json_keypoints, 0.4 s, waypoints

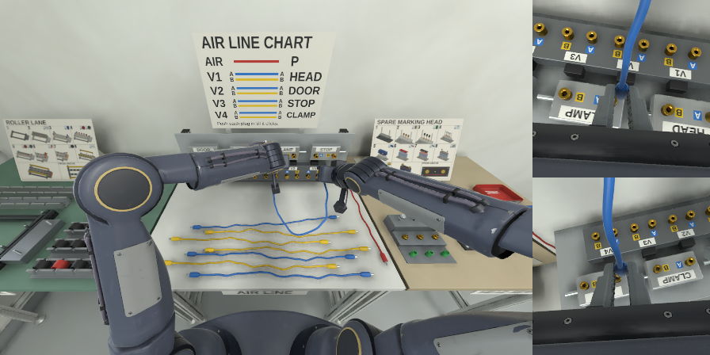R 513 -206 213, 74 10 -66, 1 99 15, 14. L 598 -35 194, 72 -7 -69, 2 100 -8, 14. Base. Camera 56 -2 626, 74 -1 -67, -1 -100 0
{"right": {"points": [423.9, -217.1, 293.1, 512.8, -222.5, 210.8, 513.0, -188.7, 216.0]}, "left": {"points": [511.6, -25.6, 275.9, 598.8, -17.5, 192.1, 598.1, -51.5, 194.9]}, "base": [0.0, 0.0, 0.000]}

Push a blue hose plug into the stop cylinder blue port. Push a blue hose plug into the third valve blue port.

{"right": {"points": [423.9, -218.2, 293.6, 512.7, -216.9, 212.3, 512.9, -197.1, 215.2]}, "left": {"points": [529.1, -39.6, 275.1, 616.3, -38.8, 192.1, 615.8, -58.8, 193.8]}, "base": [0.1, -0.1, -0.001]}
